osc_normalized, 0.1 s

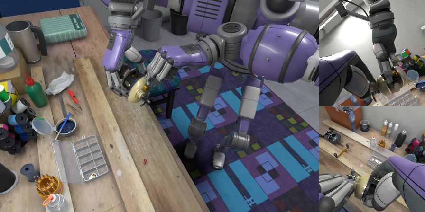R 454 -294 198, -9 49 -86, 82 -46 -35, 36, tips 19 28 122, 23 76 125, 3 82 127, -10 43 56. L 462 -253 222, 50 -44 -75, -54 52 -66, 0, tips 16 -43 122, 17 -52 123, 7 -45 63, -10 -43 56. Camera 821 -125 579, -63 -18 -75, -34 94 6

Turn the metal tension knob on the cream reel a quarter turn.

[0.000, 0.000, 0.000, 0.000, 0.000, 0.000, 0.55, 0.000, 0.000, 0.000, 0.000, 0.000, 0.000, 0.000, 0.000, 0.000, 0.000, 0.000, 0.000, 0.000, 0.000, 0.000, -0.031, -0.053, -0.014, 1.00, -0.007, 0.043, 0.022, -0.010, -0.051, 0.023, 0.000, 0.002, 0.025, 0.000, 0.005, 0.023]
